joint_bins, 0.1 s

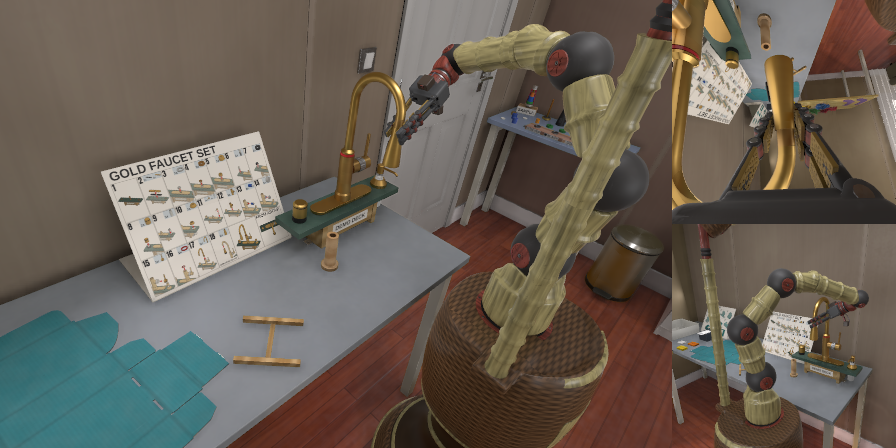R joints 25 -16 51 74 48 102 -120, 472 17 401, -8 83 -55, -100 -6 5, 29. Torso joints 110. Base. Camera -162 857 818, 57 -59 -57, -67 -74 9

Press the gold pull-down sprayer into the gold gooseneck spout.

128 128 128 128 128 128 127 39 128 128 128 128
